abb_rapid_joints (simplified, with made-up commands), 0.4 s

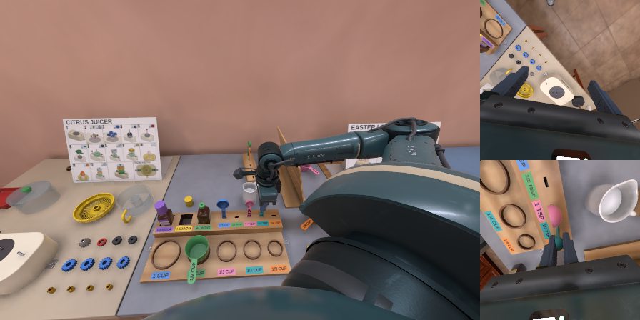R joints 63 84 -80 131 -104 79 -5, 308 -332 107, 0 -1 -100, 80 -60 1, 12. L joints 126 60 -99 96 -69 111 -142, 420 332 401, -1 0 -100, 0 100 0, 110. Torso joints 485. Base. Head -40 38. Camera 96 -55 565, 61 -50 -61, -64 -77 0
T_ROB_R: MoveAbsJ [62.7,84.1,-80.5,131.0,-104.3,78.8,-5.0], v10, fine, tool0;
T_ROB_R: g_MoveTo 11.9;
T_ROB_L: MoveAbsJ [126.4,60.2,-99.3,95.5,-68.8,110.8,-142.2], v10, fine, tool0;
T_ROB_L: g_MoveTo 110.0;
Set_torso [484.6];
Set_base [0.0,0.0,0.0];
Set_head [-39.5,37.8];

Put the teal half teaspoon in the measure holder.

T_ROB_R: g_MoveTo 22.9;
Set_base [-0.1,0.0,0.0];
